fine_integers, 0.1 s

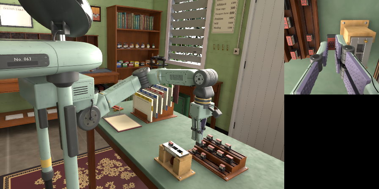R 551 -360 152, 1 -1 -100, -98 20 -1, 12. Base. Camera -141 -730 534, 67 69 -27, 73 -69 4
55112,-36010,15186,-19886,24241,-220,1230,0,0,0

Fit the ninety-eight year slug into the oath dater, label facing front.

50877,-33149,14691,-19923,24280,-54,49,-2,-8,-2
